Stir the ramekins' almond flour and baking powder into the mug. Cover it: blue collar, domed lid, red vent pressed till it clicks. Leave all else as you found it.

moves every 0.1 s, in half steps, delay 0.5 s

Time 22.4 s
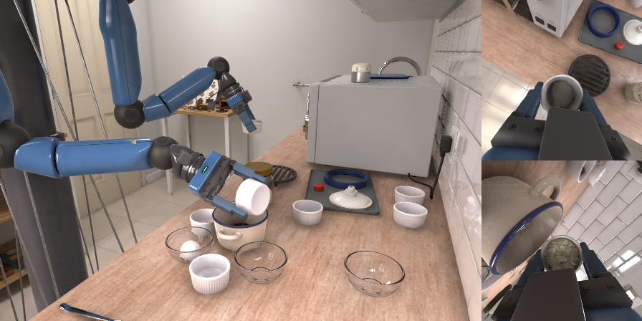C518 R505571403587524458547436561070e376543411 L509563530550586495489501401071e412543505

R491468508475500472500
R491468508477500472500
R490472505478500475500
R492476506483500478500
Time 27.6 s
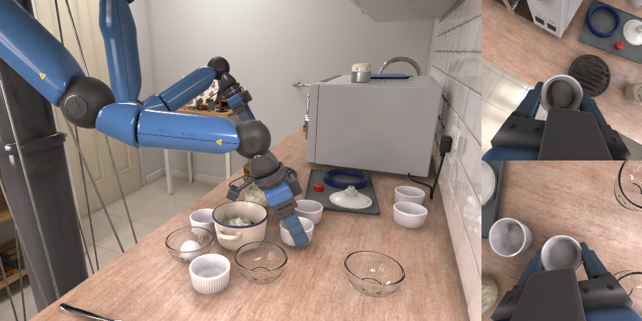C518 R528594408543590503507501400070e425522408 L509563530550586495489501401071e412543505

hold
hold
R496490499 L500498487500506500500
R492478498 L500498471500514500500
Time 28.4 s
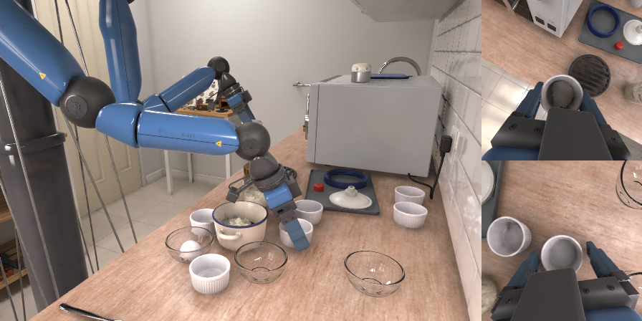C518 R528594408542590503507501400094e425522408 L509563530550587495488501401071e411543505

R417446457501510504460 L503494397498554499500
R405466447500512506460 L502496394500554500500
R397486440500514506500 L502496394500554500500
R392496437500516506460 L502494394498554499500
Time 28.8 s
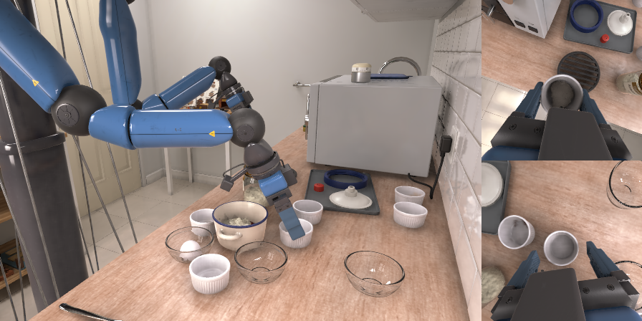C518 R521582406542591503506501400094e417528407 L509562515547587482463501407071e411543505

R390502436500518508469 L502494396498554499500
R388506435500518508500 L502496396499556502500
R390508436500516506500 L501496398499554502500
R390510436500516506500 L501496398498554499500
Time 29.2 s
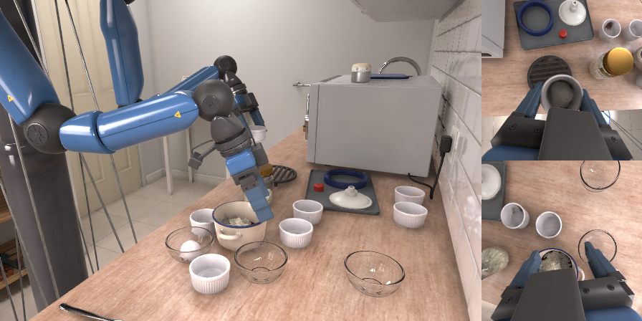C518 R504573397539592501498502400073e401537405 L510562495537587467432501426071e416543506

R390512436500516508500 L500498400498554499500
R388512435502518509500 L500498400500554500500
R388510435502518507500 L500498400500554500500
R392510437500516506500 L500500402500554500500
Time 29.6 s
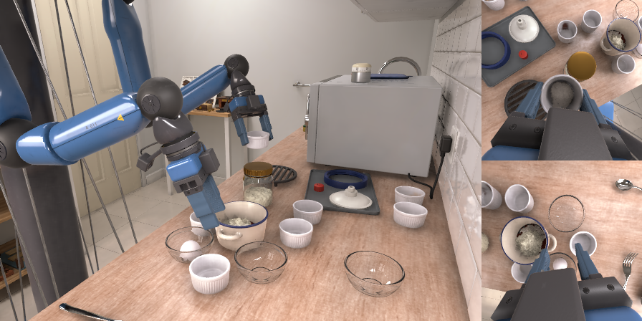C518 R479574383535594496485502401037e383542405 L510561472520587455408500460071e427542505

R402510444498514506500 L499504404500552500500
R414510452498512506500 L501506404498552499500
R437508465500510506500 L503508407498552499500
R461506476 L502510409500552500500
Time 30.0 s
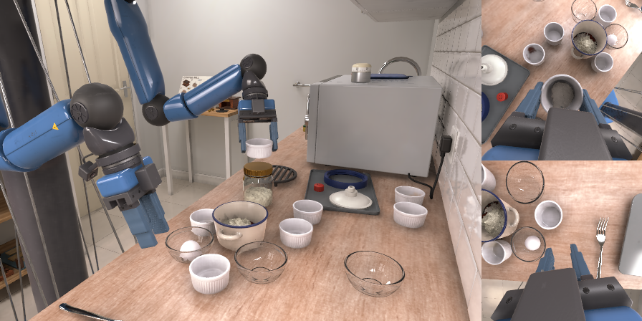C518 R452576368529595493471502404034e368543409 L509561446497587450400500506071e440539498

R483502489499504502500 L503510420500546500500
R495500496 L503508432500536500500
L502506452498526499500
L500502471498518499500
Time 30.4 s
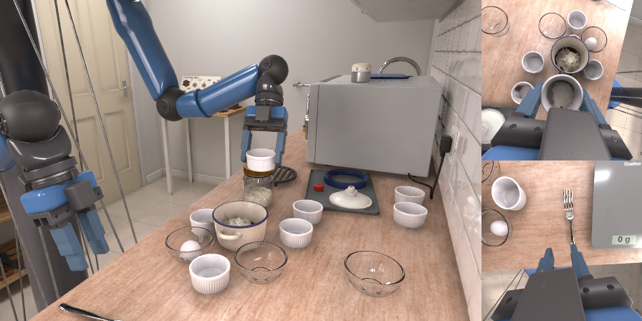C518 R435578359525596491463501407034e361543414 L509563428479587454409500541071e453532486

L500498487
hold
hold
hold
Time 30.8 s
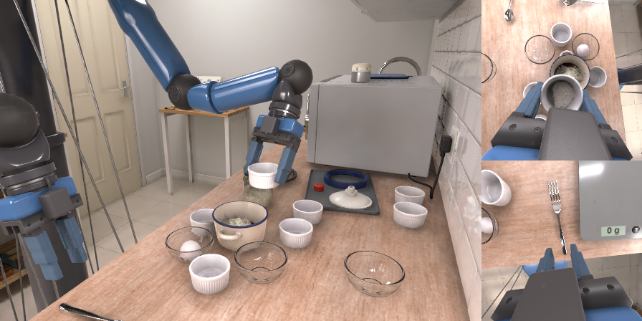C518 R431578356524597490461500408034e361543415 L509565411465586464427499568071e463522474

L502504501502500492500
L504508501503500482500
R498500499 L504514501503500468500
L504518499503500455500
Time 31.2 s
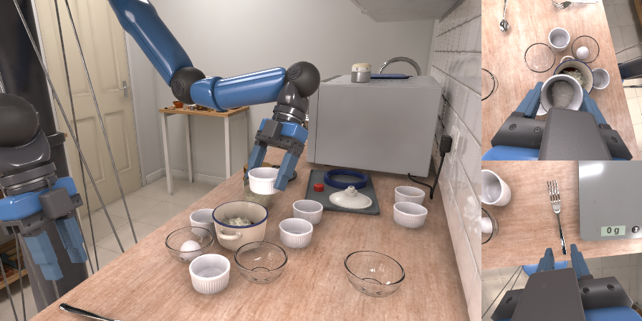C518 R431578357524597490461500408034e361543415 L509565408464586465431500572071e464521473

L504518499504500443500
L506516502506500437500
L504512501505500433500
L502506501505500433500
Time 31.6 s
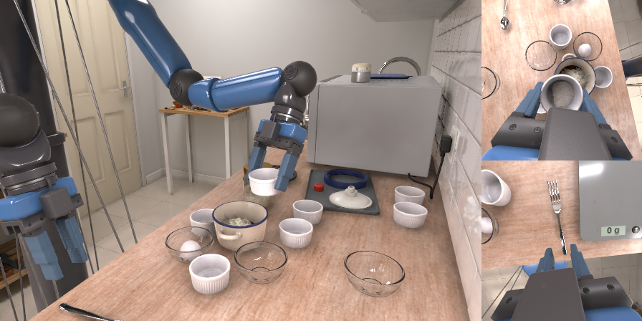C518 R431578356524597490461500408034e361543415 L510567408476591466431508572071e459524474

L498502499505500435500
L496502501504500437500
L494502500506500439500
L494500500505500441500
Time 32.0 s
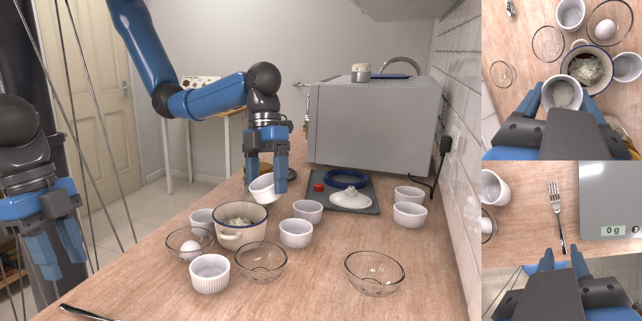C518 R431578356524597490461500408034e361543415 L511571408520593469442536573071e443534479

L492502500504500445500
L491502502504500451500
L492500500505500456500
L490498499504500457500
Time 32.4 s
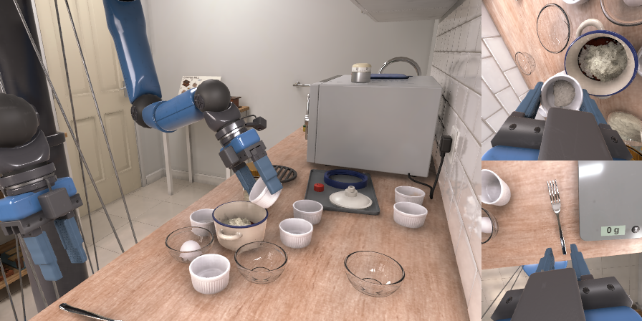C518 R431578356524597490461500408034e361543415 L511571408557577472462555574071e428540488

L489496501503500461500
L492492500503500463500
L490488499503500463500
L490486499503500461500
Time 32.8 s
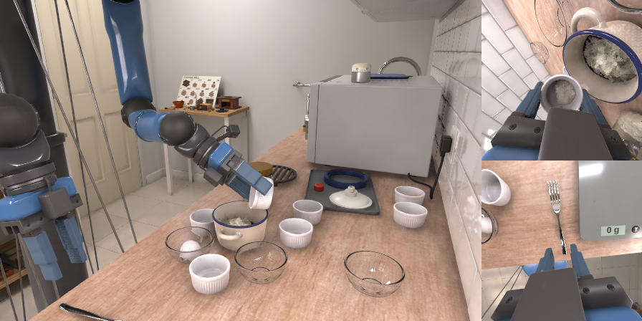C518 R431578356524597490461500408034e361543415 L509572408583550474486563576071e421542494

L489482501503500461500
L489476501503500463500
L490474499503500463500
L490472499503500463500
